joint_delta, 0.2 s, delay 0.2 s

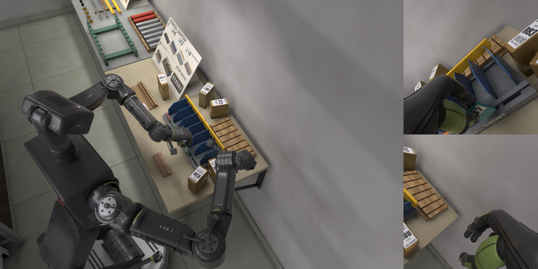R joints 107 69 -105 108 -109 60 -135, 521 -323 262, 2 1 -100, 100 1 2, 26, tips 15 26 125, 24 67 125, 6 67 125, -10 40 66, -22 39 59. L joints 81 18 -105 103 31 -72 88, 497 -8 102, 13 5 -99, -97 22 -11, 0, tips 15 -38 124, 24 -54 125, 6 -53 125, -10 -43 56, -22 -42 51. Torso joints 445. Base. Camera -17 -668 1326, 41 43 -81, 74 -67 1

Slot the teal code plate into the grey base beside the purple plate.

R500500500500500500500499t500500500i500501500m500500500r500500500l500500500 L498496501486501509494501t500488496i499506498m499506497r500500500l500500500 B500500500
